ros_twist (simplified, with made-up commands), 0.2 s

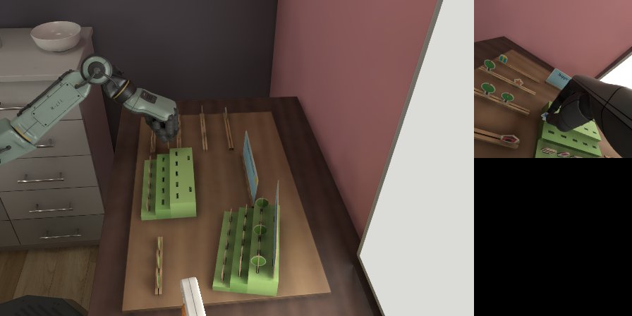R 538 -257 96, 9 -10 -99, 51 -85 13, 0, tips 20 49 148, 23 64 150, 8 53 78, -14 50 71. Base. Camera -143 -947 797, 65 43 -63, 58 -82 3

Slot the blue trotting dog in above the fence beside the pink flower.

twist: {linear: {x: -0.126, y: -0.033, z: -0.018}, angular: {x: 0.00, y: 0.00, z: 0.00}}
gripper: {position: 0.000}
thumb: {thumb_x: 0.000, thumb_y: 0.000, thumb_z: 0.000}
index: {index_x: 0.000, index_y: 0.000, index_z: 0.000}
middle: {middle_x: 0.000, middle_y: 0.003, middle_z: -0.005}
ring: {ring_x: 0.000, ring_y: 0.002, ring_z: -0.005}
cmd_vel: {linear: {x: 0.000, y: 0.000}, angular: {z: 0.00}}
